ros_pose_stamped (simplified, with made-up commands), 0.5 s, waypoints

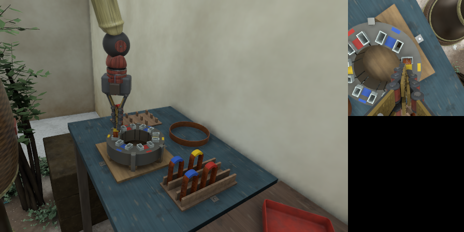R 494 -19 135, 0 0 -100, -87 50 0, 0. Base. Camera 245 -685 509, 55 72 -42, 82 -56 10
pose: {position: {x: 0.4935, y: -0.0192, z: 0.1355}, orientation: {x: 0.501, y: -0.865, z: -0.001, w: 0.000}}
gripper: {position: 0.0000}
base: {forward: 0.0000, left: 0.0000, turn_left: 0.000}

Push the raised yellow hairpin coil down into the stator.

pose: {position: {x: 0.4973, y: -0.0145, z: 0.1543}, orientation: {x: 0.502, y: -0.865, z: 0.002, w: 0.000}}
base: {forward: 0.0006, left: 0.0000, turn_left: 0.000}
